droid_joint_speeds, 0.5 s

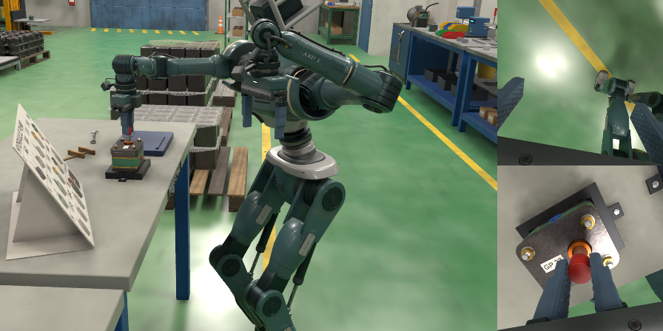R joints 83 43 -75 99 -94 101 100, 475 -198 139, 0 0 -100, -71 -70 0, 21. L joints 149 80 -122 104 106 -114 31, 350 438 294, 0 1 -100, 12 -99 -1, 110. Torso joints 393. Base. Camera 970 1476 623, -46 -82 -33, -88 48 3

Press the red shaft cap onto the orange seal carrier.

[-0.09, 0.00, -0.04, -0.01, -0.08, -0.09, -0.02, 1.00, -0.01, -0.01, 0.00, -0.01, 0.00, 0.01, 0.00, 0.00, -0.001, 0.000, 0.000, 0.000]
